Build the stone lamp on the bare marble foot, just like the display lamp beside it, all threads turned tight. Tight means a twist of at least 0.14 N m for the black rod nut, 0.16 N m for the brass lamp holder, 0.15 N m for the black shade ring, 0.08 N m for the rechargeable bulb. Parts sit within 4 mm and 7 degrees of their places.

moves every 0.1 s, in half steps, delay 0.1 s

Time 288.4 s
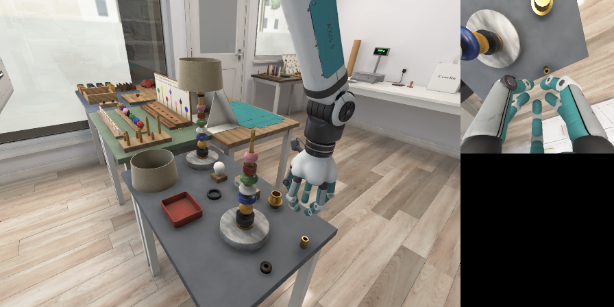C529 R552598357499600499573500432029t500477647i521493647m513518646r486518647l478493647e495457325

R530574500
R518548501500502497500
R510520501
R501504501501500499500
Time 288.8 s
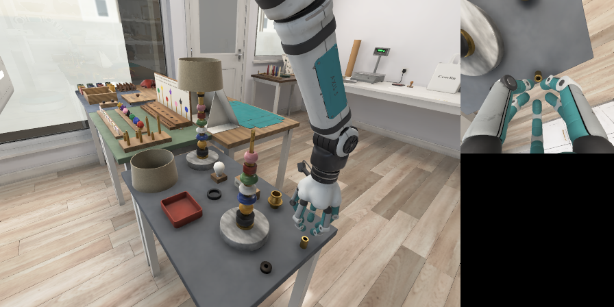C529 R557610357500600499572500431030t500477647i521493647m513518646r486518647l478493647e498470325

hold
hold
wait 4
R500498500
hold
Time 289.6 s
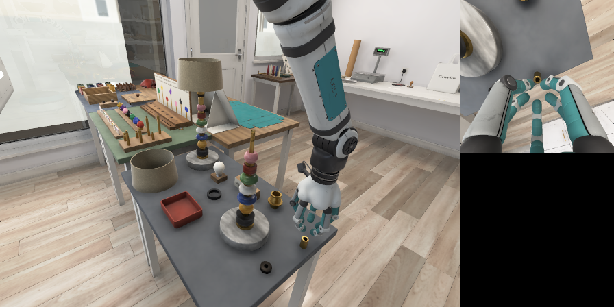C529 R556610357500600500572500431030t500477647i521493647m513518646r486518647l478493647e498470325

R499498499
hold
R499512499
R499538499
R499558499
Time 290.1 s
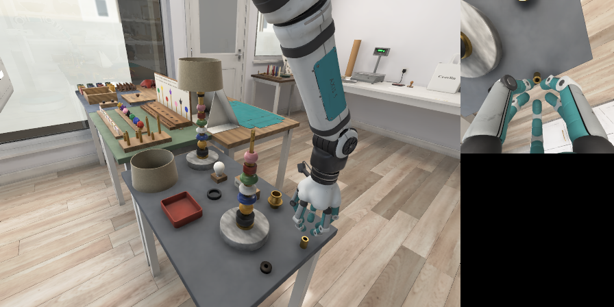C529 R557611358500600500572500431030t500477647i521493647m513518646r486518647l478493647e498471326

R499564499
R499556499
R499542499
R499524499
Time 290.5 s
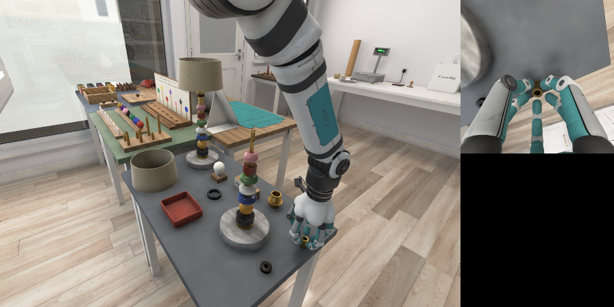C529 R556625358499600500572500431030t500477647i521493647m513518646r486518647l478493647e498486326

hold
hold
hold
Rt500504500i497501500m498498500r502497500l503501500
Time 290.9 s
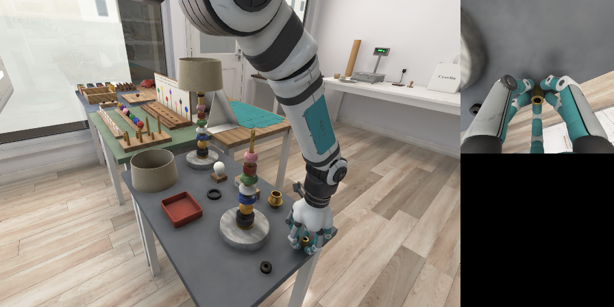C529 R556628358500600500572500431030t500477647i521493647m513518646r486518647l478493647e498488326

Rt500505500i495502500m497496500r503496500l505501500
Rt500505500i495502500r503496500l505502500
Rt500505500i495502500m497496500r504495500l505502500
Rt500505500i495502500m497496500r504495500l505502500
